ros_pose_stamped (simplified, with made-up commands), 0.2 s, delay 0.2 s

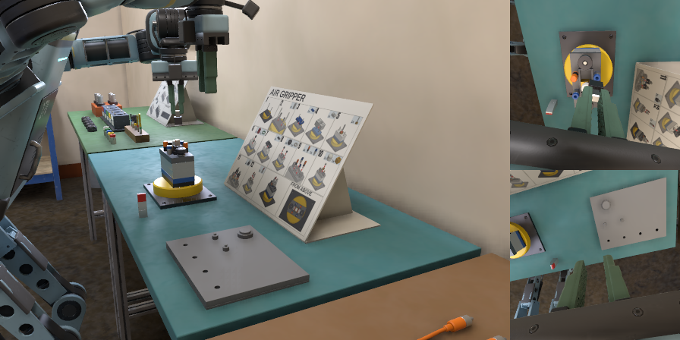R 442 -365 306, 0 1 -100, 16 -99 -1, 23. L 419 -35 219, 1 -1 -100, 100 -8 1, 9. Base. Camera 299 -1175 381, 26 92 -28, 96 -28 -1
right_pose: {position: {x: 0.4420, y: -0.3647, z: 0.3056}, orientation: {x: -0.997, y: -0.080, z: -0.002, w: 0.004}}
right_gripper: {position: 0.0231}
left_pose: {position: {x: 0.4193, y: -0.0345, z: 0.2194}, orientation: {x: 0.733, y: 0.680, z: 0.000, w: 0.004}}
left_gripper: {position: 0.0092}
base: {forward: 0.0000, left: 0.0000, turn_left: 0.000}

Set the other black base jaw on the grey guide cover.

right_pose: {position: {x: 0.4418, y: -0.3647, z: 0.3059}, orientation: {x: -0.997, y: -0.080, z: -0.002, w: 0.004}}
left_pose: {position: {x: 0.4033, y: -0.0427, z: 0.2014}, orientation: {x: 0.651, y: 0.759, z: -0.004, w: 0.002}}
left_gripper: {position: 0.0002}
